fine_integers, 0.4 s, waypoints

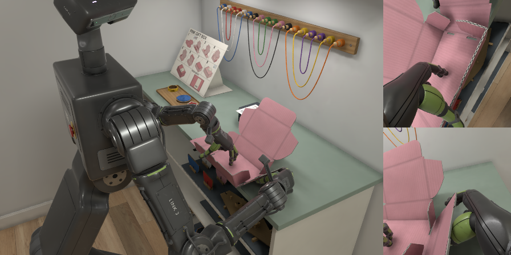R 514 -170 863, 14 81 -56, 99 -12 7, 74, tips 12 4 126, 23 93 127, 6 93 126, -9 40 64, -21 39 58. L 419 21 852, -15 28 -95, -88 40 26, 96, tips 15 16 120, 24 -102 125, 7 -107 125, -10 -40 66, -22 -39 60. Base. Camera -152 -862 1614, 40 76 -51, 88 -48 -2
51394,-16985,86337,-17405,-15978,-9817,7402,1181,404,12622,2336,9297,12655,629,9315,12572,-946,4014,6412,-2115,3918,5761,41859,2115,85189,-16360,26033,5053,9600,1491,1611,12028,2359,-10185,12536,657,-10691,12481,-985,-4032,6636,-2166,-3893,5989,0,0,0

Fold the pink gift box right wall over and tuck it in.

55703,-15387,86981,-16916,-16732,-7828,8046,1590,-286,12333,2368,9198,12501,627,9152,12487,-991,4050,6549,-2083,3880,5849,41307,2628,83754,-16267,26246,6054,9031,1476,1591,12035,2604,-9072,12770,663,-10685,12487,-993,-4027,6570,-2143,-3881,6004,-7,5,2
